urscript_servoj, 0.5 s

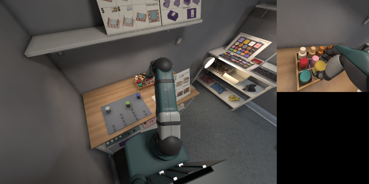R joints 13 51 90 -2 31, 724 -117 136, 19 27 -94, 80 -60 -1, 36, tips 16 19 124, 24 71 126, 6 71 126. Torso joints 713. Base. Head -16 51. Camera 13 152 859, 60 -17 -78, -27 -96 0
servoj([0.2194, 0.8882, 1.5794, -0.0370, 0.5379])
rq_move(158)
set_thumb([0.016, 0.019, 0.124])
set_index([0.024, 0.071, 0.126])
set_middle([0.006, 0.071, 0.126])
set_torso([0.713])
set_base([0.000, 0.000, 0.0000])
set_head([-0.2776, 0.8971])

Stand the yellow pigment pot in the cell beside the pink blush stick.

servoj([0.2353, 0.9640, 1.5263, -0.0682, 0.5325])
rq_move(198)
set_thumb([0.016, 0.033, 0.122])
set_index([0.023, 0.064, 0.124])
set_middle([0.006, 0.063, 0.124])
set_base([0.000, 0.000, 0.0004])
